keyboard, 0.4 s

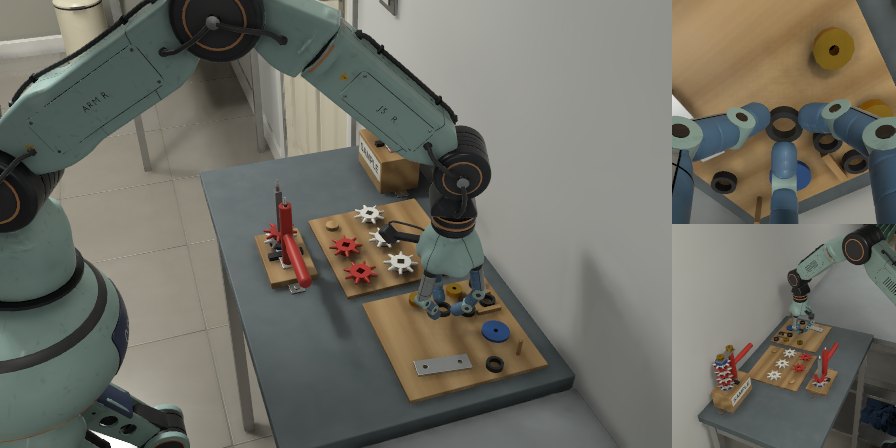R 158 722 742, 1 100 0, 74 -1 67, 22, tips 0 -19 147, 16 10 146, -16 9 146. Base. Camera 771, 0 61 79, 100 0 0

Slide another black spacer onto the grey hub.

> a58 r40 w42 x15
